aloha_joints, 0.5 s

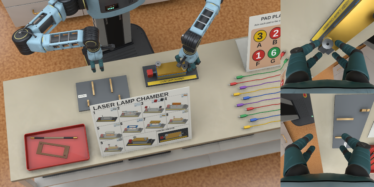R joints 100 62 -78 129 -73 103 -98, 350 -200 937, 0 0 -100, 98 -21 0, 70, tips 19 -43 131, 19 43 131, -19 43 131, -19 -43 131. L joints 94 45 -85 96 -86 98 -97, 495 194 892, 0 0 -100, -85 -53 0, 35, tips 18 26 131, 19 -26 131, -19 -21 130, -19 21 130. Torso joints 562. Base. Camera 1239 -310 2625, -36 13 -92, 36 93 -1
[1.649, 0.790, -1.478, 1.678, -1.505, 1.710, -1.691, 0.32, 0.018, 0.026, 0.131, 0.019, -0.026, 0.131, -0.019, -0.021, 0.130, -0.019, 0.021, 0.130, 1.749, 1.089, -1.364, 2.259, -1.274, 1.792, -1.718, 0.63, 0.019, -0.043, 0.131, 0.019, 0.043, 0.131, -0.019, 0.043, 0.131, -0.019, -0.043, 0.131, 0.562, 0.000, 0.000, 0.000]

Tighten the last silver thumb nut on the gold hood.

[1.676, 0.753, -1.512, 1.698, -1.474, 1.687, -0.302, 0.31, 0.018, 0.025, 0.131, 0.019, -0.025, 0.131, -0.019, -0.024, 0.131, -0.019, 0.025, 0.131, 1.748, 1.089, -1.365, 2.259, -1.275, 1.792, -1.718, 0.63, 0.019, -0.043, 0.131, 0.019, 0.043, 0.131, -0.019, 0.043, 0.131, -0.019, -0.044, 0.131, 0.562, 0.000, 0.000, 0.000]
